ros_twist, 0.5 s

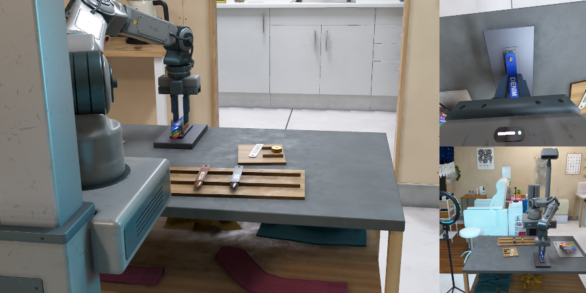R 730 -12 61, -1 0 -100, -2 -100 0, 19. Base. Camera -912 -427 508, 94 17 -30, 18 -98 -2

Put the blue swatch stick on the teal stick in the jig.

twist: {linear: {x: -0.001, y: 0.000, z: -0.009}, angular: {x: -0.01, y: -0.01, z: 0.00}}
gripper: {position: 0.010}
cmd_vel: {linear: {x: 0.000, y: 0.000}, angular: {z: 0.000}}
